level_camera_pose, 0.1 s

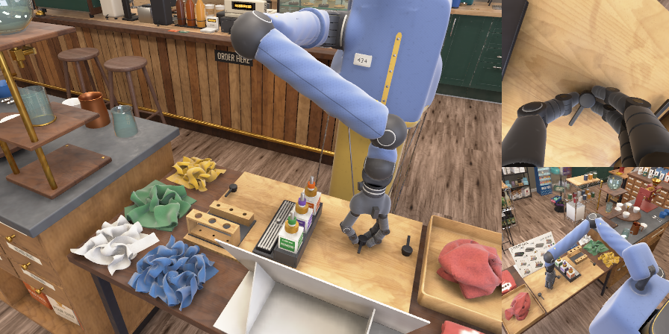R 326 768 751, -1 100 0, 100 1 3, 18, tips 0 -21 176, 15 20 178, -15 20 178. Base. Camera 803, -1 56 83, 100 1 0
R582692438499600500600501503018t500500500i500500500m500500500 B500500500

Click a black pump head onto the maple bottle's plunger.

R581690438500600500600500503004t500513496i500489496m500490496
